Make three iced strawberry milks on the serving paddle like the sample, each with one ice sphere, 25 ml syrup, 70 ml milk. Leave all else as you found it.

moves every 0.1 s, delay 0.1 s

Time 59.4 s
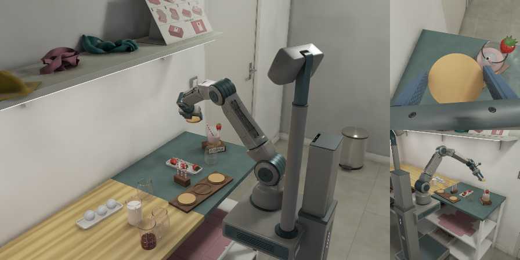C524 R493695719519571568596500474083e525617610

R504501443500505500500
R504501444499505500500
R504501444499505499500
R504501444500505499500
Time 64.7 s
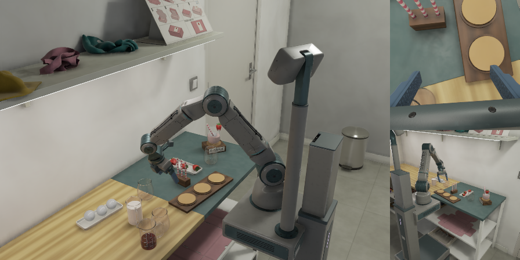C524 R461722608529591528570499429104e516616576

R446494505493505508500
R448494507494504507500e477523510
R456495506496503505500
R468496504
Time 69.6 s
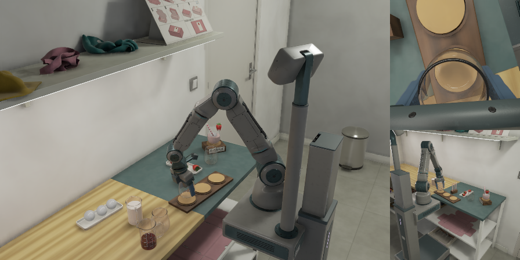C524 R485738602520597517566500425079e525610577

hold
R500502500
hold
hold
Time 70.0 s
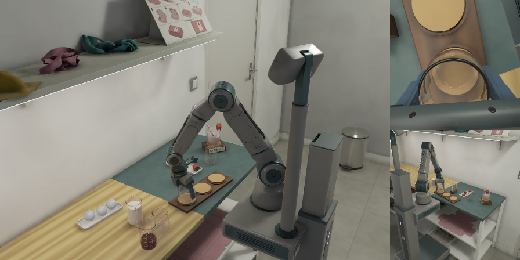C524 R485741601520597517566499425079e522611577

R500500500
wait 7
R500500500500500500526
hold
hold
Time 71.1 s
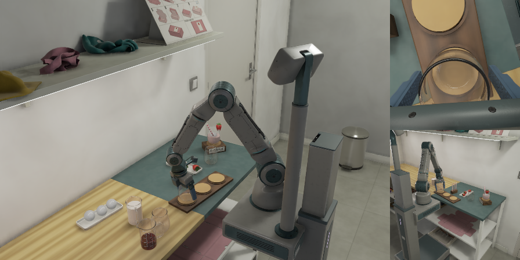C524 R485741601520597516566499425105e522611577

hold
R500498500
R498491499
R496480497
R495464496
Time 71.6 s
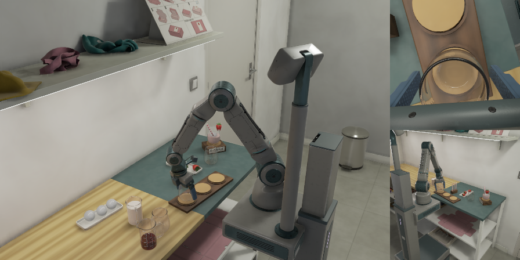C524 R485739601520596516566499424105e523611577

R495453496
R497447499
R501450507
R508460523
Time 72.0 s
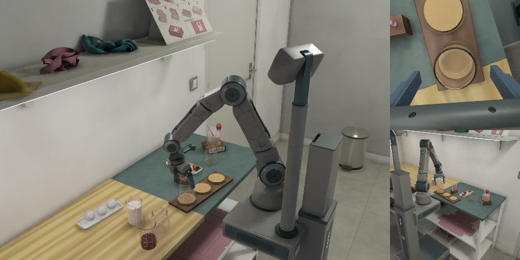C524 R483722600520597516566499425105e535605577

R515472539
R518483549
R520490553
R520495553
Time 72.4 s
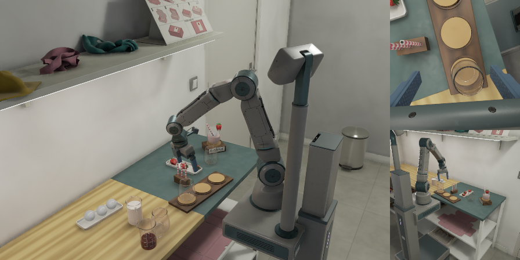C524 R487709614520597516566499425105e544601580

R520498554
R520500554
R520502554
R520504553
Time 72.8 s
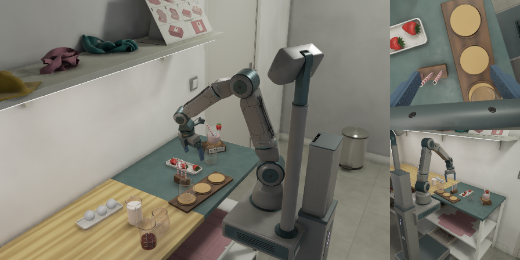C524 R495707636520597516566499425105e545601586

R521505553
R520507553
R520509553e487510523
R519511552e486512525
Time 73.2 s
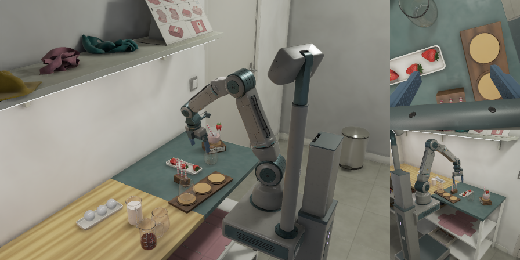C524 R503709659520597516566499425105e541604595

R519512552
R519514551
R518515547
R514513535
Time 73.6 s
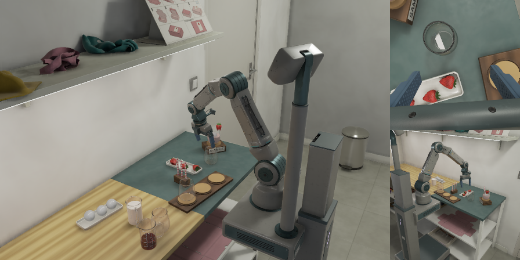C524 R510715681520597516566499425105e535610606

R509508523
R504504511
hold
R500500500
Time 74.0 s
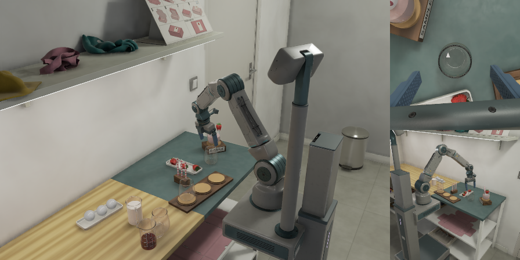C524 R514719692520597516566499425105e534614614

hold
R500501500
R500509500
R501519500
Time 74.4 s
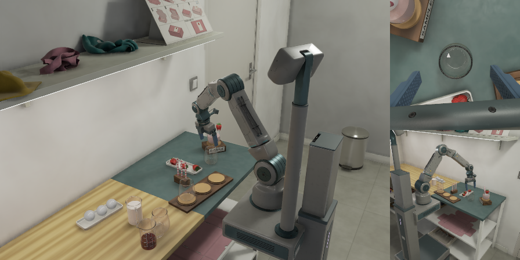C524 R514719692520597516566499425105e534614614

R502535501
R503545502501500501500
R504549503
R506544504
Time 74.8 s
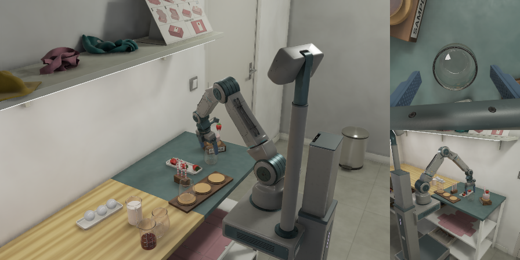C524 R515734692520597517566500425105e530619619

R505533504
R504521503
R502509502
hold
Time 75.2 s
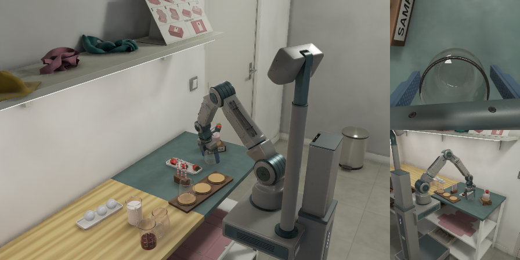C524 R517747694519597517566500425105e526626625

R500500500
hold
R500499500500500500470
R500499500
hold
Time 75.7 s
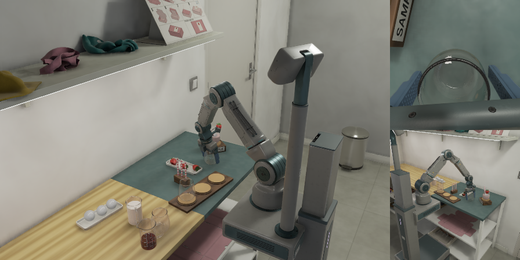C524 R517747694519597517566500425084e526626626

hold
R500498500
R500492500e499497495
R500484497500501500500
R501475486500504500500
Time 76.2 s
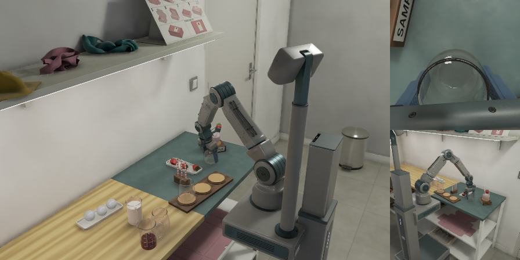C524 R517746694519597517566500424079e526626625

R503471474500508500500
R503475462500512500500
R503483453499516499500
R504489449499517499500
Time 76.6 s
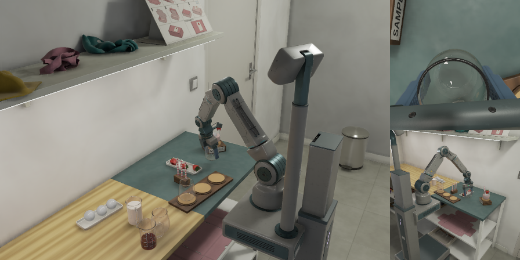C524 R518735685521597515557501418079e529617615

R505491448499518500500
R505492448500518500500
R504495448500517500500
R503501451499514499500
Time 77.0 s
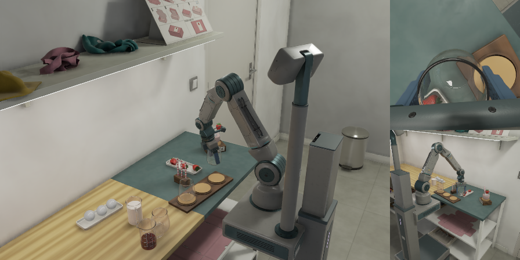C524 R521731663524597509535500406079e532610602

R503506457499511499500
R502511472499507500500e496499489
R501512486
R501508496
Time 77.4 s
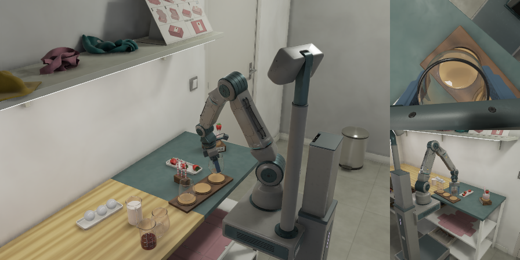C524 R522733646526597505519500402079e534607594

R500503500
R500500500
hold
R500501500
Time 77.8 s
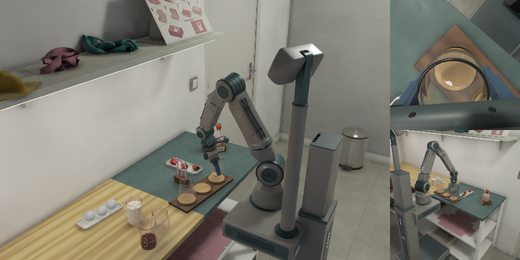C524 R522735645526597505519500402079e532608594

R500507500
R500512500
R500513500
R500511500501500500500
